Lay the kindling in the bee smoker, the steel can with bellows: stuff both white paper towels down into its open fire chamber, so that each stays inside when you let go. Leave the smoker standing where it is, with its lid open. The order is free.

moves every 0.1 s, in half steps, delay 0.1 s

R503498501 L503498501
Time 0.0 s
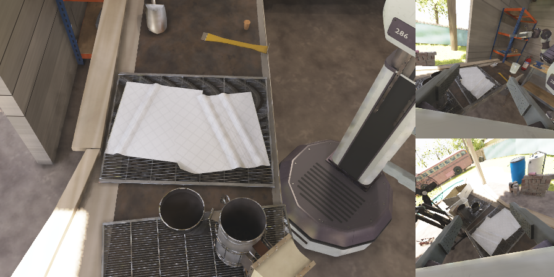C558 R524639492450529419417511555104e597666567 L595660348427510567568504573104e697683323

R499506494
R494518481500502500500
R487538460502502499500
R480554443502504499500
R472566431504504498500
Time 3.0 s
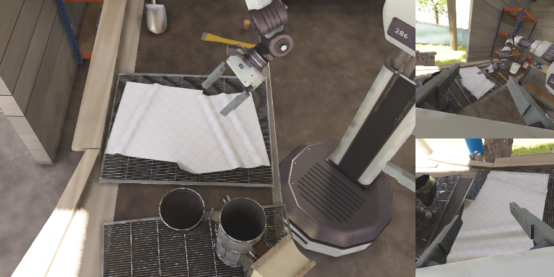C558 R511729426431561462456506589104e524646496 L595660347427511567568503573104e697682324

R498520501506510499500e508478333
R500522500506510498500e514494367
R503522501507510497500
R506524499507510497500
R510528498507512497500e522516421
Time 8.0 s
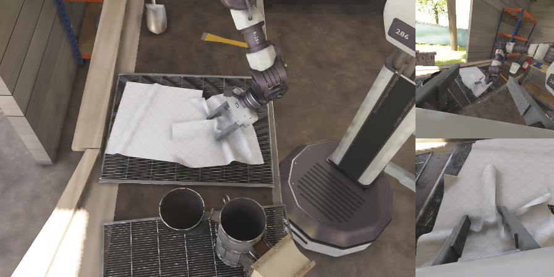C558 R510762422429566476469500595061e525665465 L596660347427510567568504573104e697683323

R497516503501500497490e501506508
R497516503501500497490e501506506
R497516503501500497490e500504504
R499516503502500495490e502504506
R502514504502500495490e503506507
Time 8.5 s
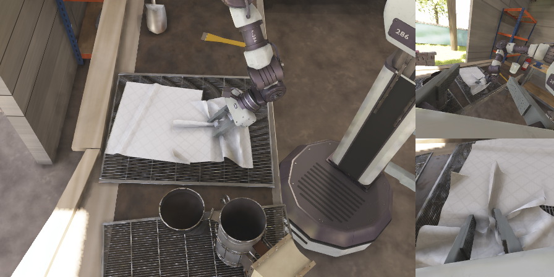C558 R509762422428566476469500595036e525666468 L596660347427510567568504573104e697683323

R504512505501500497490e502508504
R504512505501500497490
R504510505501500497490
R502508506501500497491
R502508504501500497493
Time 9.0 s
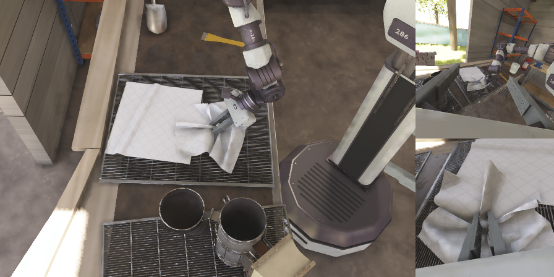C558 R509763422429566477469500595011e525667470 L595660347427510567568503573104e697683323

hold
R503506503501500497495
hold
hold
hold
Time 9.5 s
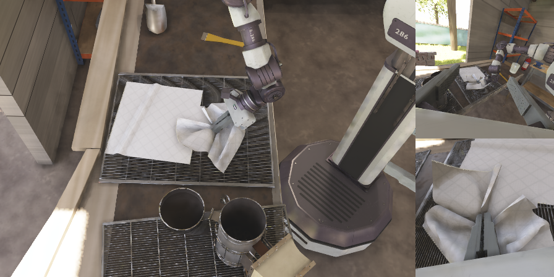C558 R509763422429567477469500595002e525667470 L595660347427510567568504573104e697683324

hold
hold
R501486497e501506513
R500462491e502508521
R497426482e498498512
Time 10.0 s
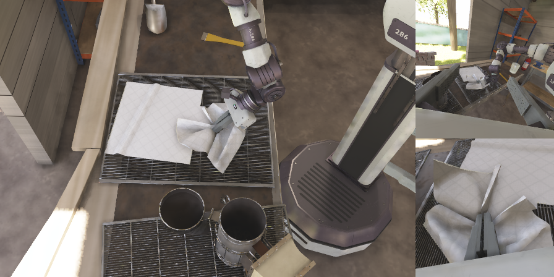C558 R509762421430568477469500595002e525667470 L595660347427510567568503573104e697683324

R498402475e498474475
R496388465501496502500e497432449
R497386458501492502500e498390440
R500386450503486501500e501376458
R504390444504478498500e502390495
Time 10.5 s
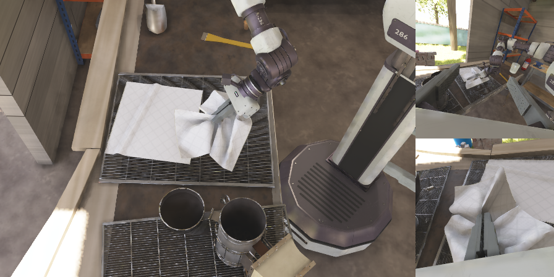C558 R508738413431568473464501593002e524655466 L595660347427510567568503573104e697683323

R509392440503472497500e502410525
R512396436500468496500
R512396436500466496500
R512406438501468497500
R510420448501472497500
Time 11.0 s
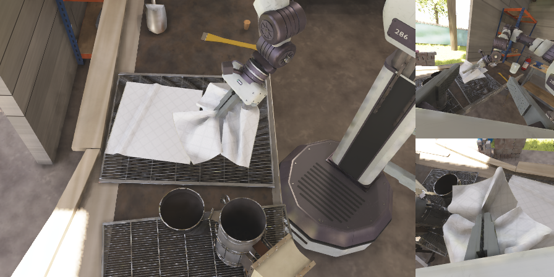C558 R510712397441570459443500582002e524634471 L595660347427510567568504573104e697683324

R507442462499480498500
R505468482
R502488495500496500500
hold
hold
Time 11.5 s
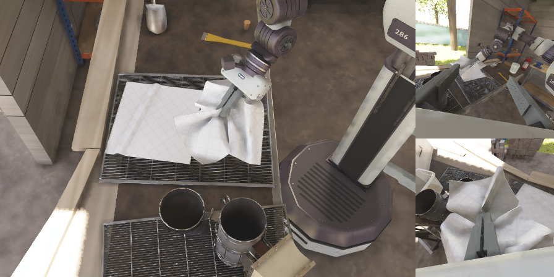C558 R511702390447571453433500575002e525628475 L595660347427510567568503573104e697683324

hold
hold
hold
R502500504
hold
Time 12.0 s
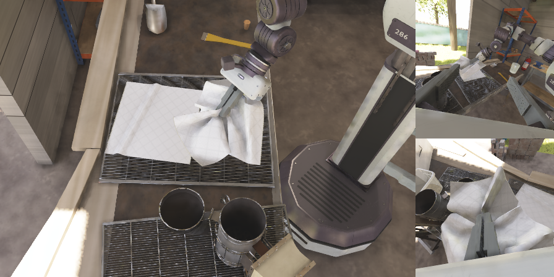C558 R511702390447571453433500575002e525628475 L595660347427510567568503573104e697683324

hold
hold
hold
hold
hold
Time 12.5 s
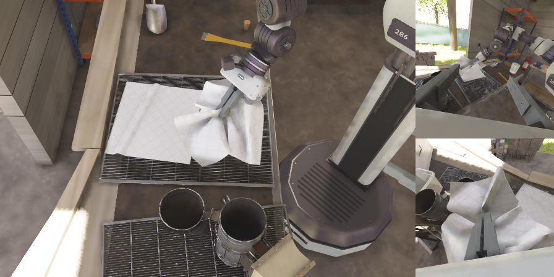C558 R511702391447571453433500575002e525628475 L595660347427510567568503573104e697683324

R505490487501498497500
R509480466503494497500
R515466439507492495500
R521458419509490492500
R526450404511488491500
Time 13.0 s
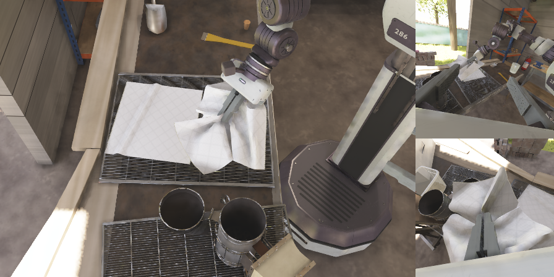C558 R513698382451574453431499572002e526626470 L595660348427511567568503573104e697683324

R527452401513486490500
R527454401513486490500
R526462399512484488500
R527480397514482487500
R528498394515480485500
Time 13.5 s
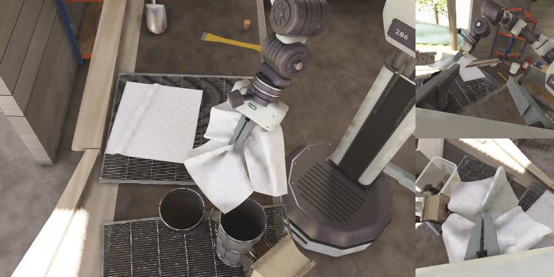C558 R519688357464583458422498563002e534619448 L595660347427510567568503573104e697683324

R527520397517482484500
R523538407520482485500e592528366
R519558433520486487500e597544373
R510568458519492488500e600562385
R504576483517496488500e593580403
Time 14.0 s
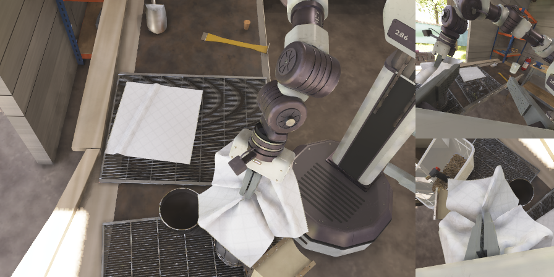C558 R525697334482593469414500551002e553623418 L595660347427510567568503573104e697683324

R498572496512498493500e580592424
R499564503509500496500e557584449
R500560504507500497500
R501554508e509544492
R501550508e494528501
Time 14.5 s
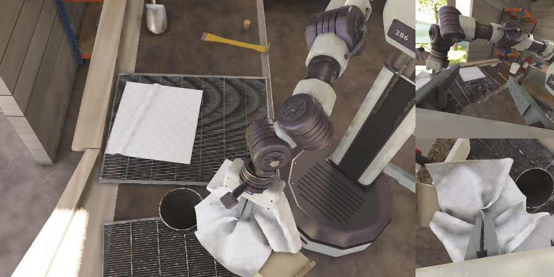C558 R525714331488597479413500550002e569641402 L595660347427510567568503573104e697683324

R502548510
R501546508
R501546508
R503546507
R503544507
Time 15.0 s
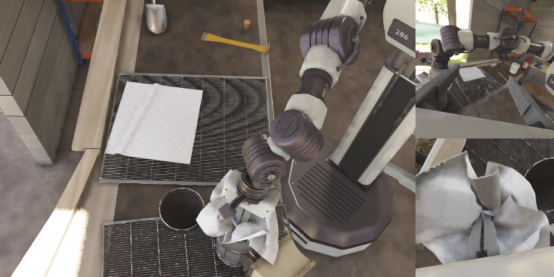C558 R525726332488597479413500550002e568647402 L595660347427510567568503573104e697683324

R503538507498500501518
R501522508
R501504508
R501494508500500500500
R504488509
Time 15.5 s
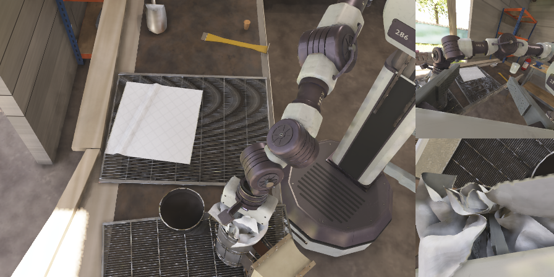C558 R525732331488597479413500550020e568652402 L595660347427510567568503573104e697683324

R505472511
R506452515
R508426518
R509410520500500500503
R509400520498500501500
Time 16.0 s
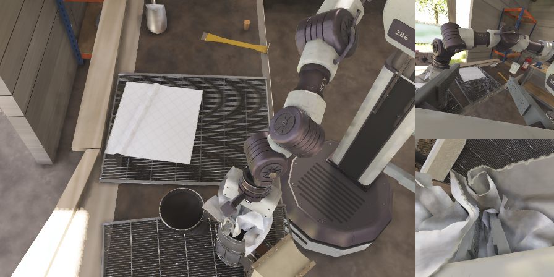C558 R526722333488597479413500550020e566644404 L595660347427510567568503573104e697683324

R507404517496500502533
R502408510494500502500
R500416504491500504540
R502430504491500504540
R501448508493500503540
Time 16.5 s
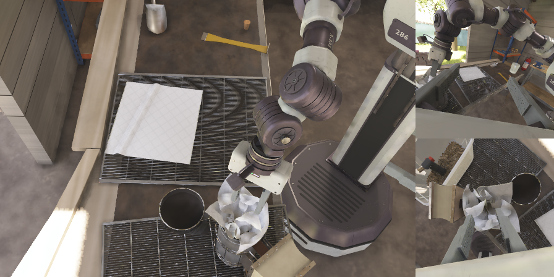C558 R526699333485595473413500550049e561626410 L595660347427510567568503573104e697683324

R501470508496500502540
R502486506498500501540
R502498506500500500533
hold
hold
